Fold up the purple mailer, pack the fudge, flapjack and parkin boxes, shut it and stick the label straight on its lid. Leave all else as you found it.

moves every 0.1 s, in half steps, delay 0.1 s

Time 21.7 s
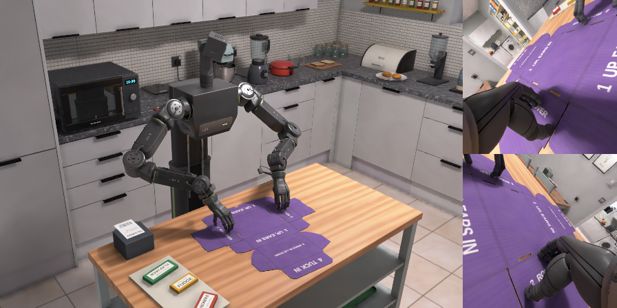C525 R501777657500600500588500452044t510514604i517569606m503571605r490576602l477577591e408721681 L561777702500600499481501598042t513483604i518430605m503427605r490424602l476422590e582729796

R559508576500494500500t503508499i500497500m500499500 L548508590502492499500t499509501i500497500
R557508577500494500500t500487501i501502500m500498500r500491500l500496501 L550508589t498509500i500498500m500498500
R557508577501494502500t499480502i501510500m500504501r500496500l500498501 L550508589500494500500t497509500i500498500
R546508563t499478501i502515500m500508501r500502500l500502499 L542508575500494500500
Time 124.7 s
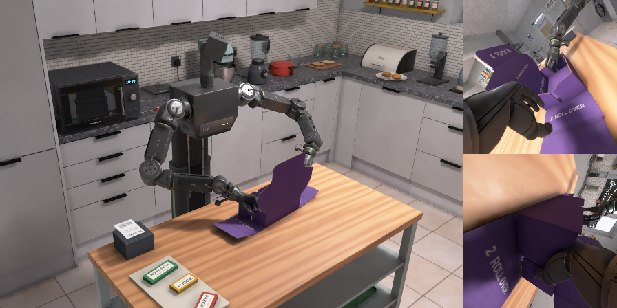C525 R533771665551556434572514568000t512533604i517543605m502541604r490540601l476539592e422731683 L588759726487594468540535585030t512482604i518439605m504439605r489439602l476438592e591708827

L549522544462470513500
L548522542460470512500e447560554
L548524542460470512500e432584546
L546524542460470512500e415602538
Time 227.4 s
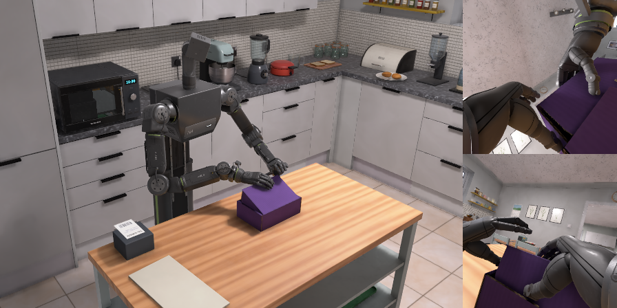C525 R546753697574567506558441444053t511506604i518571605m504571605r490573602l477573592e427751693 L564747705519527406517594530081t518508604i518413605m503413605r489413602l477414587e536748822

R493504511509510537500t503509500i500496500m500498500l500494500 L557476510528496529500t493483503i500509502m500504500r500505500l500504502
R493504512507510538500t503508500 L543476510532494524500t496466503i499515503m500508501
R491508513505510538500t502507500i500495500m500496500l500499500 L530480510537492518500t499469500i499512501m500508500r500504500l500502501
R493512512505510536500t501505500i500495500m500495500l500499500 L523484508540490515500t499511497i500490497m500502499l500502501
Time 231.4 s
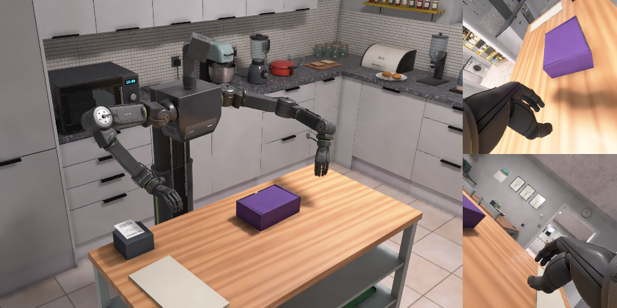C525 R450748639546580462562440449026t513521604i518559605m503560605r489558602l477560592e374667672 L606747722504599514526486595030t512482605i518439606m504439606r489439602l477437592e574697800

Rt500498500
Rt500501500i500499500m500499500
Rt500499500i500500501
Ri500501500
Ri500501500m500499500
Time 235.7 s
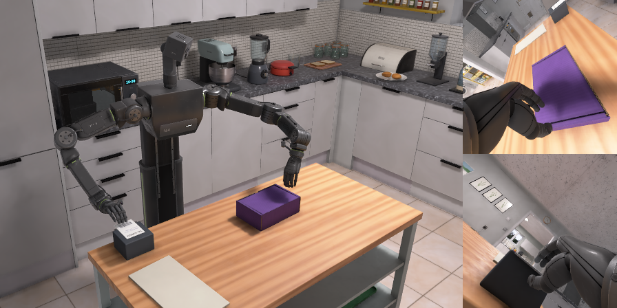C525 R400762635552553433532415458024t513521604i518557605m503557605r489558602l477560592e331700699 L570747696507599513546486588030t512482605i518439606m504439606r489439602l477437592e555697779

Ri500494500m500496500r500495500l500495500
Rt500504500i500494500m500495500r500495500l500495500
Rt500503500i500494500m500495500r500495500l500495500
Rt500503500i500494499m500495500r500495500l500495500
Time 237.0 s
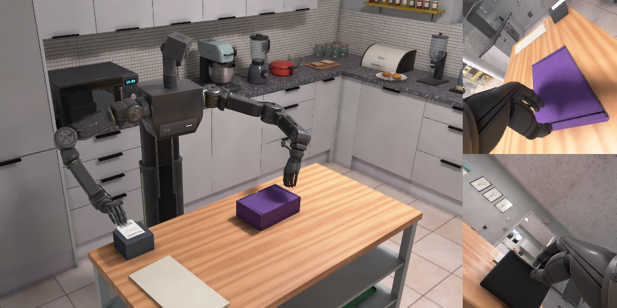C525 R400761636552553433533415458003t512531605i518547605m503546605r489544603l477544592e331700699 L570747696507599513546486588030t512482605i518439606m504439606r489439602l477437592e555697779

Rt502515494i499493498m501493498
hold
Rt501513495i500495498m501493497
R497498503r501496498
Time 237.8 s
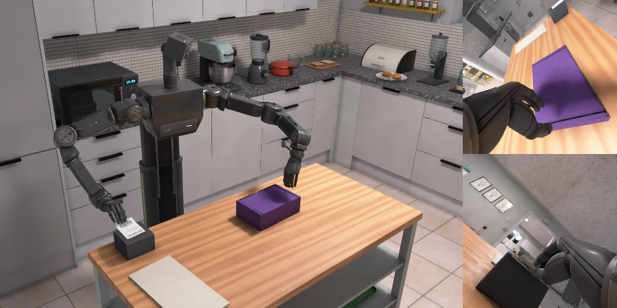C525 R399757636552553433533415458000t513535603i518545605m504543605r490541601l477541592e330692698 L570747696507599513546486588030t512482605i518439606m504439606r489439602l477437592e555697779

R503388522t500509496i499493497m500496498r500501500
R522398525
R554424527
R585452533
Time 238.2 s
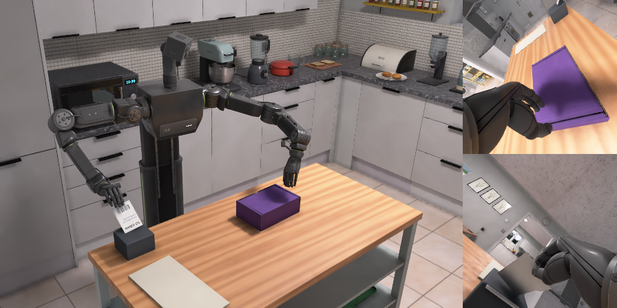C525 R400739640552554433533416458000t513536603i517545604m504543605r490541601l477541592e331675697 L570747696507599513546486588030t512482605i518439606m504439606r489439602l477437592e555697779

R610474538498498499500
R625488540
R632494542
R634496543499496498500
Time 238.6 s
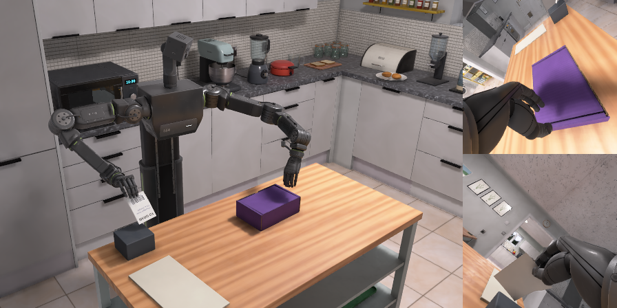C525 R415735644551553433533415458000t513535603i517545604m503543605r490541601l477541592e330682697 L570747696507599513546486588030t512482605i518439606m504439606r489439602l477437592e555697779

R634496543
R636496542
R636496542498498499500
R638496542498496499500e599646495
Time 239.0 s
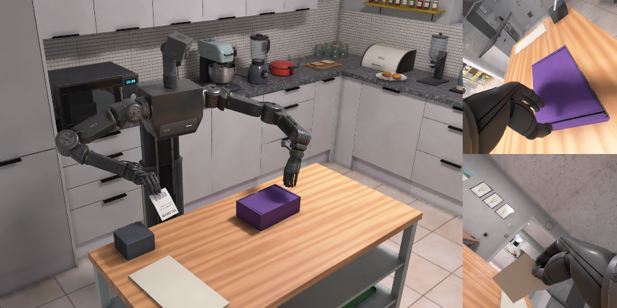C525 R436735651552553433533415458000t513535603i517545604m503543605r490541601l477541592e335707697 L570747696507599513546486588030t512482605i518439606m504439606r489439602l477437592e555697779

R638496542e612630491
R638496542499496498500e624614490
R638496542e634600493
R639498544e639586498
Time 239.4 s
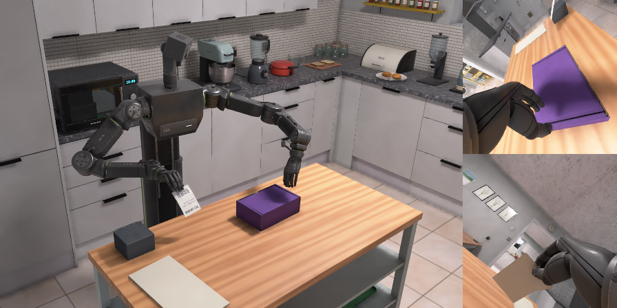C525 R458735657553552433533415460000t513535603i517545604m503543605r490541601l477541592e351729696 L570747696507599513546486588030t512482605i518439606m504439606r489439602l477437592e555697779

R637496544e642572501
R637498544498496499500t500508497m500497498e643558505
R636498542e643546509
R636498542e644534513
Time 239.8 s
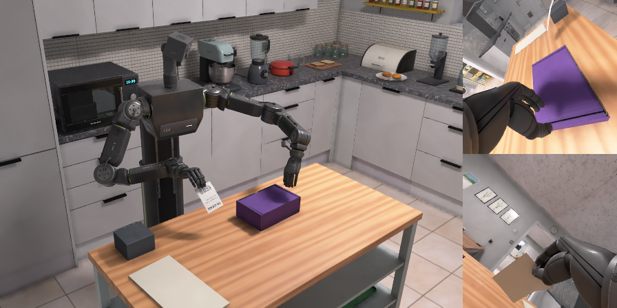C525 R483734664554551433532414460000t513535603i517545604m503543605r490541601l477541592e379744697 L570747696507599513546486588030t512482605i518439606m504439606r489439602l477437592e555697779

R636496542e643524517
R636496542e642512522
R636498542500498500500e639504525
R634498543e636494528
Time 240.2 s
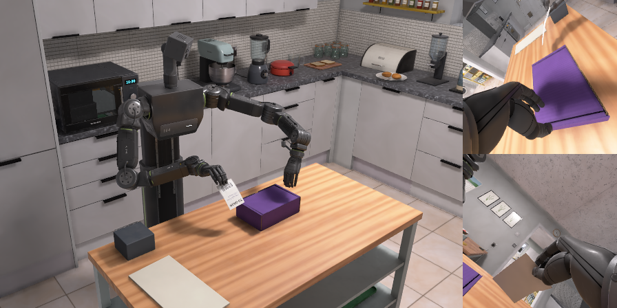C525 R505734670555551434532414461000t513535603i517545604m503543605r490541601l477541592e402747700 L571747696507599513546486588030t512482605i518439606m504439606r489439602l477437592e555697779

R634498543499496498500e633484533
R634496543e631474533
R634496543e632452521
R632498544e630432509
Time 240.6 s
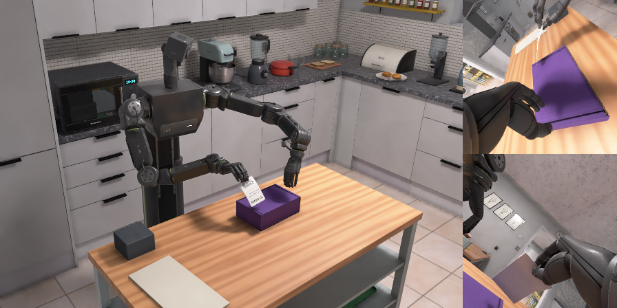C525 R524734676556550434532414462000t513535603i517545604m503543605r490541601l477541592e417745704 L571747696506599513546486588030t512482605i518439606m504439606r489439602l477437592e555697779

R615508541499498498500e615424501
R588522534498498499500e593430503
R548542527495498497500e557458510
R514558525494498495500
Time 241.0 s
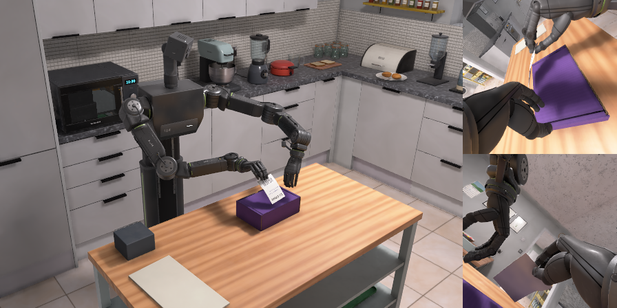C525 R544736682557549434532413462000t513535603i517545604m503543605r490541601l477541592e436735705 L571747696506599513546486588030t512482605i518439606m504439606r489439602l477437592e555697779

R489566526492498494500
R476566530491500492500t499508497i500492497m500497499
R471564534491500492500
R471560534493500492500
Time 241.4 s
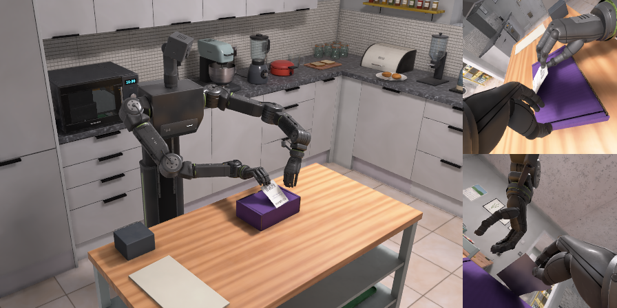C525 R545747687559544432529410467000t512535603i517544604m503544605r490541601l477541592e438736709 L570747696506599513546486588030t512482605i518439606m504439606r489439602l477437592e555697779

R478544525
R486524515497500497500
hold
hold
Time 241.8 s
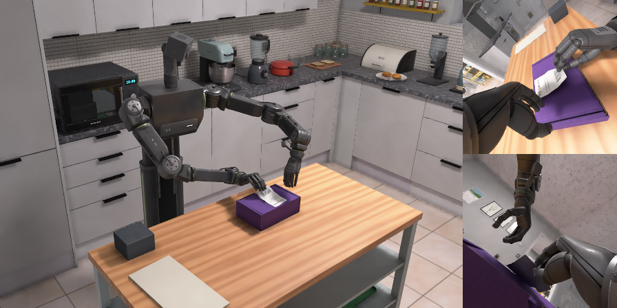C525 R542753691560541431526409469000t512535603i517544604m503544605r490541601l477541592e437738712 L571747696506599513546486588030t512482605i518439606m504439606r489439602l477437592e555697779

hold
hold
hold
hold
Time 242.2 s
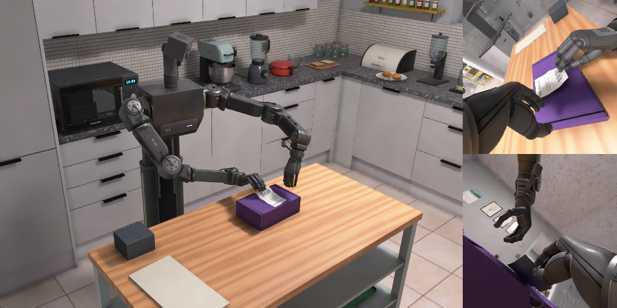C525 R542754691560540431526409469000t512535603i517544604m503544605r490542601l477541592e437738712 L570747696506599513546486588030t512482605i518439606m504439606r489439602l477437592e555697779

R496498499
hold
hold
R496498499
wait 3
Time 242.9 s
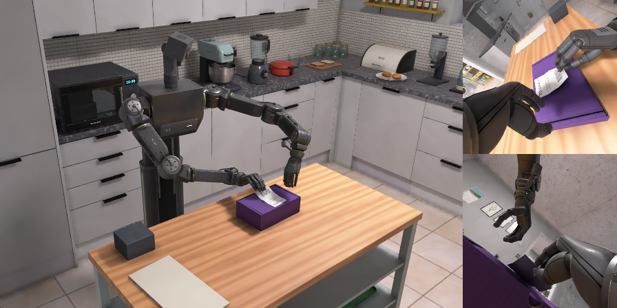C525 R541754691560540431526409469000t512535603i517544604m503544605r490542601l477541592e437738712 L571747696506599513546486588030t512482605i518439606m504439606r489439602l477437592e555697779

hold
Re509486487
Re513478481
R499496502500502500500
R502498506500508500500
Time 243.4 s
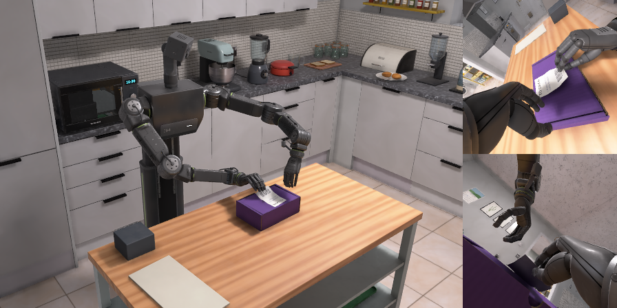C525 R541754691560540431526409469000t512535603i517544604m503544605r490542601l477541592e438737710 L570747696506599513546486588030t512482605i518439606m504439606r489439602l477437592e555697779

R503498510500512500500e527488519
R504498513500514500500e531486526
R503498510500512500500
hold
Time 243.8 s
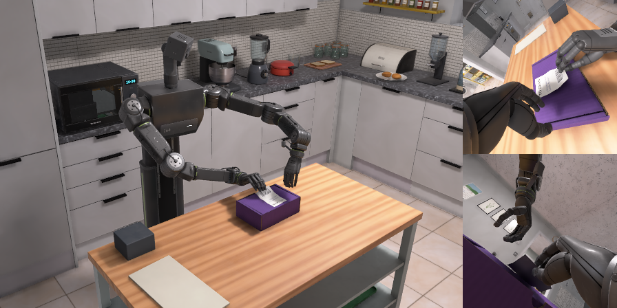C525 R542754692556540427524408468000t512535603i517544604m503544605r490542601l477541592e442734713 L571747696506599513546486588030t512482605i518439606m504439606r489439602l477437592e555697779

hold
R496498501
hold
hold
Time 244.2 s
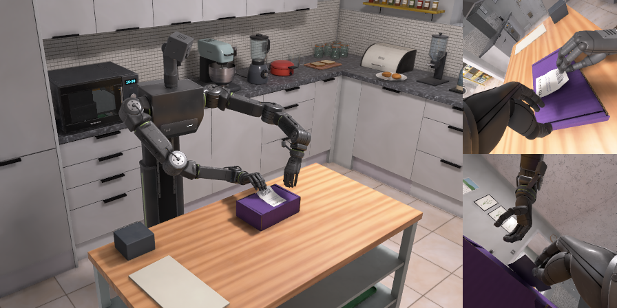C525 R542754692554541426524409467000t512535603i517544604m503544605r490542601l477541592e443734714 L570747696506599513546486588030t512482605i518439606m504439606r489439602l477437592e555697779

L475508480
R495498504500498500500 L452516460500502500500
R494498502 L433524443
L429526438
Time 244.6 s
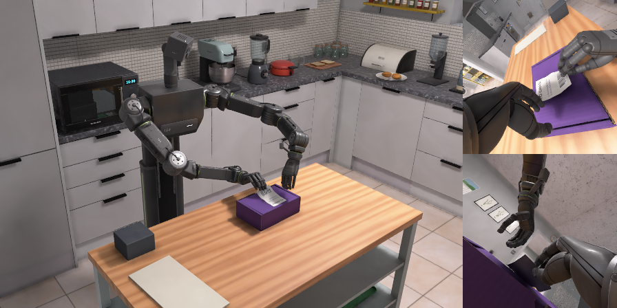C525 R542754693554541426524409467000t512535603i517544604m503544605r490542601l477541592e443734714 L567749692506599513546486587030t512482605i518439606m504439606r489439602l477437592e554698777

L436528446
L449528457498502501500
R499494502e500506508 L465528473
R498492501e498508509 L479528485
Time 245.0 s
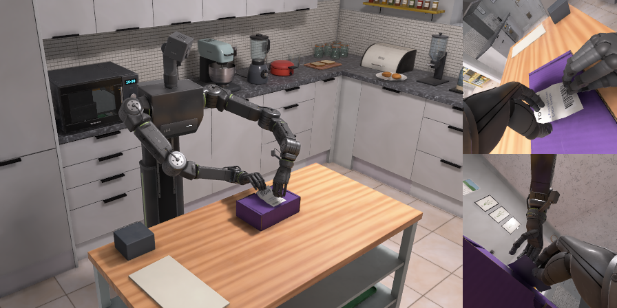C525 R542754693555541427524409467000t512535603i517544604m503544605r490542601l477541592e442734713 L557754683506599512547486587030t512482605i518439606m504439606r489439602l477437592e551702769

R499490498 L488528493
R498490499 L493528498
R498492499 L496520499
Rt499506498i500495498
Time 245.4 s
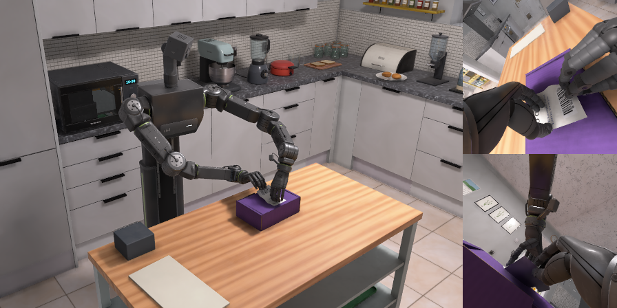C525 R542752692554541427524409467000t512535603i517543604m503544606r490542601l477541592e442735714 L555758682506599511547487587028t512482605i518441605m504442605r489439602l477437592e549703767

Rt500502499i500499499m500499499
Rt500500499i500501500m500501500r500501500l500501500 Lm499496501
Rt500499500i500502500r500502500l500502500 L499512504i500497501
Rt500499500i500503500m500502500r500503500l500503500 Li500496501m499495501
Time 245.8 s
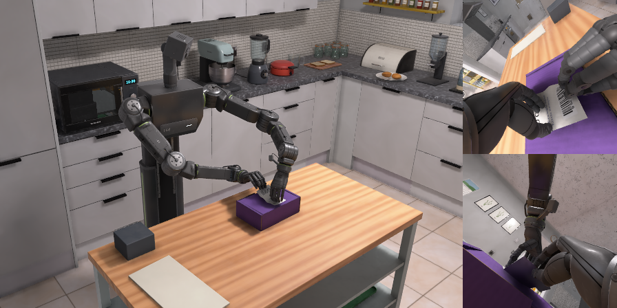C525 R542752692555541427524409467000t512533603i517544604m503545606r490543601l477542592e442735714 L555758682506599511547488587028t512482605i517442605m503442605r489439602l477437592e549704767

Rt500498500i500503500m500503500r500503500l500503500 Lm500495501
Rt500494500i500506501m500507500r500507500l500505500 Lm500495501
Rt500492501i500506501m500508500r500509501l500508500 Li500495501m500495501
Rt501491501i500505501l500509500
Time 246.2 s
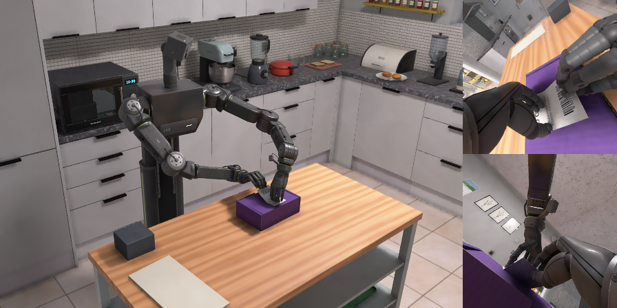C525 R542752692555541427524409467011t512527604i517550605m503551605r490550601l477548592e442735714 L555758682506599511547488587029t512482605i517441605m503440604r489439602l477437592e549704767

Rt501493501l500508500
Rt501495500i500502500m501500500 Li501495501m500495502
R497500503
R493498506t501499500r499501500e495510506 Li501494501
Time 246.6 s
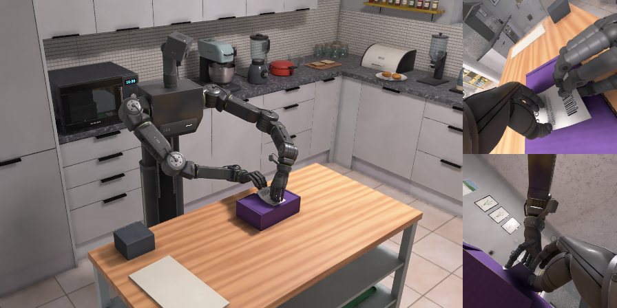C525 R542752692555541427524409467020t512521604i517553605m503554605r490553602l478556592e442735714 L555758682506599511547488587029t512482605i518441605m503440604r489439602l477437592e549704767

R492498509l499500500
R491498511t501502500 Li500494502m500495502
R489498514t501503500 Li500493502
R488498516t501504500e490512507
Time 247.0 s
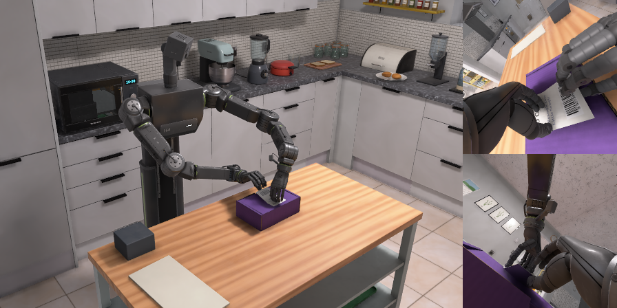C525 R541752693554540427524409467021t513520605i517554605m504553605r489554602l477556592e440737714 L555758682506599511547488587029t512482605i518441605m504440605r489439602l477437592e550704768

R486496517 Li500492501m500495502
R486496517t500504499
R486496510 Li500492501m500496502
R487496512t499502500 Li500492501
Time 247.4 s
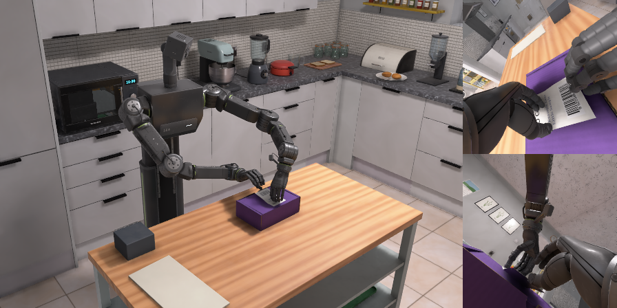C525 R539752696555540427524409467017t513524604i517554605m504553605r489554602l477556592e438739715 L555758682506599511547488587030t512482605i518440605m503438605r489439602l477437592e549704768

R484492515
R484492517e487514506
Li500491501
R493496504
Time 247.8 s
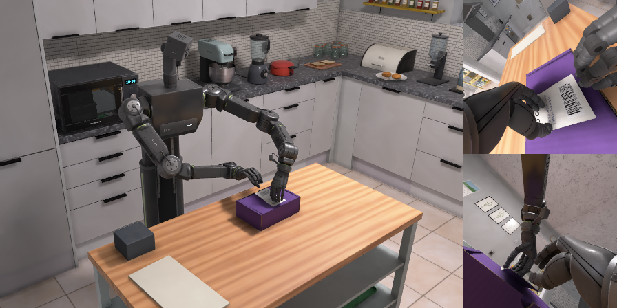C525 R537751699555541427524409467016t513525605i517554605m504553605r489554602l477556592e437740715 L555758682506599511547488587030t512482605i518441605m503439605r489439602l477437592e549704768

hold
Lm500497503
Li500490501
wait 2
R500500500 Lm500496502
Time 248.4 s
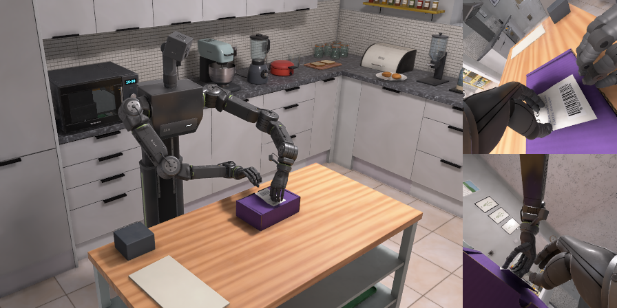C525 R537750699555541427524409467016t513525605i517554605m504553605r489554602l477556592e436741715 L555757682506599510548488587030t512482605i518439606m503440606r489439602l477437592e549704767

R502502499
Li500492500
hold
hold
hold
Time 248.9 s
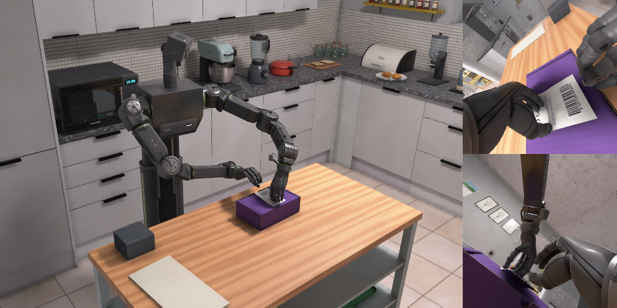C525 R537751699555541427524409467016t513525605i517554605m504553605r489554602l477556592e436741716 L555758682506599510548488587031t512482605i518437605m504440605r489439602l477437592e549704767

R466488477t500498500i500502500m500502500r500502500l500502500 L499504502i500495501
R434480453501498502500t500497500m500503500 L499494504
R411476427506496505500t500496500i500504500m500504500r500504500l500504500e395530436 L493488511i500496501
R406478411508492506500t500498500i500502500m500502500r500502500l500502500e382532448 L482484518i500499500m499497501
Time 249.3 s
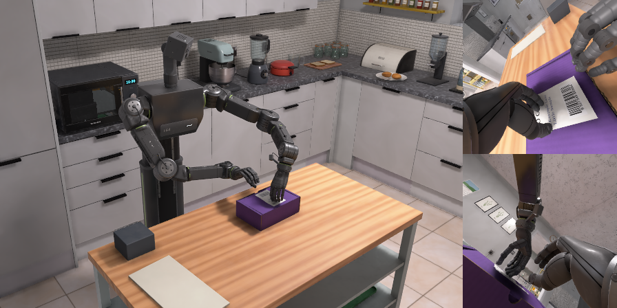C525 R532749695555541427525409467020t513523605i517555605m504556605r489556602l477558592e432742712 L556757682506599511548487587033t512482605i518434606m504438606r489439602l477437592e550703768

R413482399509490508500t500495500i500505500m500505500r500505500l500505500e384520447 L469486536i500504500
R420486393509486510500t500498500i500502500m500502500r500502500l500502500 L459492550i500506499m500501499e522490552
R424490387512484511500t500493500i500506500m500506500r500506500l500506500 L465508544m500503498
R427490382514484512500t500498500i500502500m500502500r500501500l500502500 L478520525
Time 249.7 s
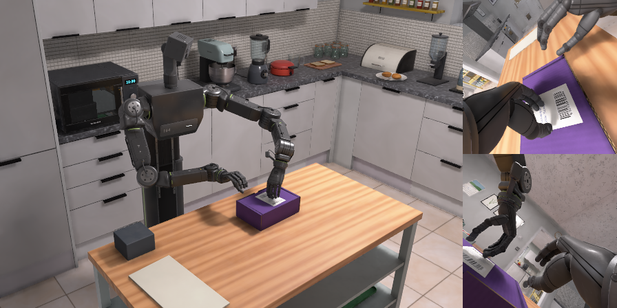C525 R518747679557548433532413464028t512519605i517560605m504560605r489560602l477562592e413746702 L551756687507599512547486587032t512482605i518438606m503437607r489439602l477437592e552702773

R428494380515484514500t500494500i500506500m500506500r500506500l500506500 L490522509m500502499
R430494379515484514500t500498500i500501500m500502500r500502500l500501500e412446429
R431494381515484514500t500493500i500506500m500506500r500507500l500506500e417436431 L496500501
R433492389514484512500t500494500i500506500m500506500r500506500l500506500e425434439 L495492506
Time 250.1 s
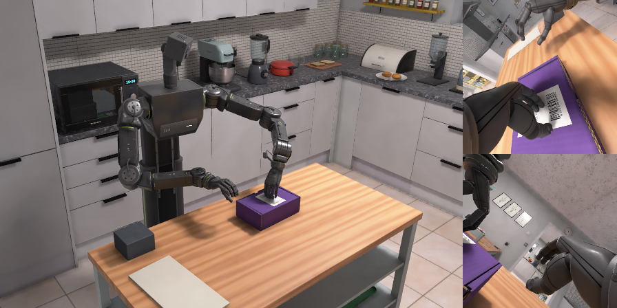C525 R507747659558558443543419460038t512514605i517564605m503565605r489565602l477567592e398740690 L550758689506599512547487587029t512482605i518440605m503440605r489439602l477437592e553702776

R450494419e447452457 L491484511m501499501
R470494455506494505500e472474477 L483480520
Re491490492 L471484536
L463494549
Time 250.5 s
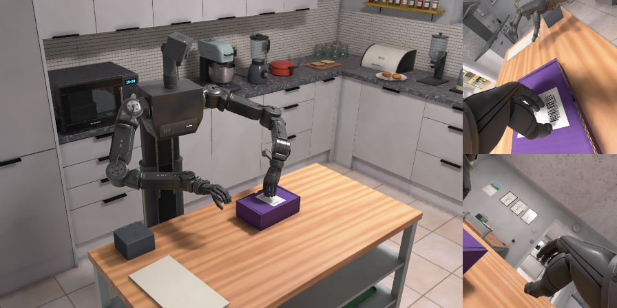C525 R500746647558564450549423459049t512509605i518570605m503570605r489571602l477573592e387731682 L548756691506599512547486587030t512482605i518439605m504439606r489439602l477437592e554702778

L467512541
L478524525
L490524509
L496516501
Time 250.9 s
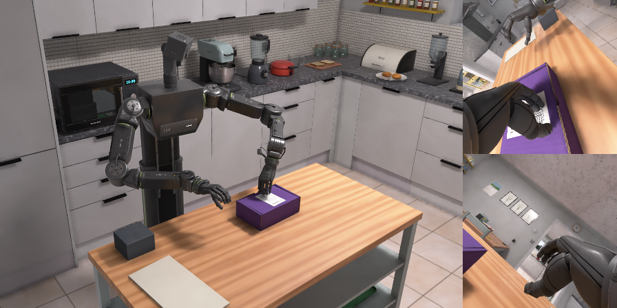C525 R500746647558564450549423459049t512509605i518570605m503571605r489571602l477573592e387731682 L544758697507599512547486587030t512482605i518439605m504439606r489439602l477437592e555702784

Lm499500500
hold
L499508504502500499500m499498501
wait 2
L508474506500498500500t500503500i501495501m500494501r500497500l500498500
